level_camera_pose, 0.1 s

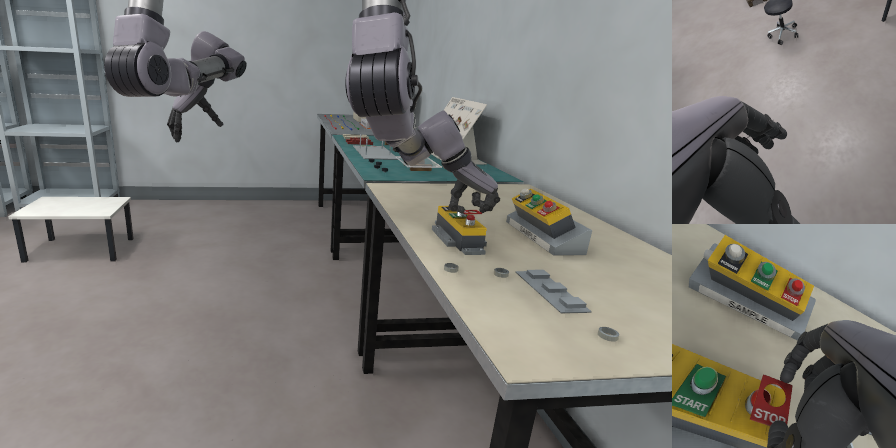R 333 323 1009, 0 99 12, 100 0 -3, 22, tips 14 20 108, 23 71 110, 5 44 67, -12 42 59, -27 39 54. L -375 188 1274, 23 92 33, 95 -28 13, 96, tips 15 12 123, 26 -105 124, 5 -106 125, -16 -106 122, -40 -102 103. Base. Camera 1211, 1 34 94, 100 -4 0
R583581502500599512600500497022t500500500i500500500m500500500r500500500l500500500 L406547569523592533595472513096t500500500i500500500m500500500r500500500l500500500 B500500500

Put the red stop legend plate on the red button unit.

R584582504500599513600500496008t500505499i500495499m500501499r500500499l500501499 L406547568
